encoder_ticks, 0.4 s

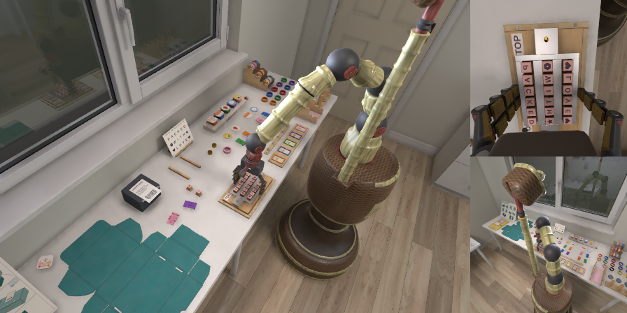R joints -67 15 41 88 0 36 139, 241 506 35, 0 -1 -100, -95 -32 0, 115. Torso joints 123. Base. Camera -306 1141 1085, 50 -48 -72, -64 -77 7
1280,2223,2511,3048,2046,2459,3629,115,123,0,0,2048

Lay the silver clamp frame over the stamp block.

1280,2223,2511,3048,2047,2459,3628,131,123,0,0,2048
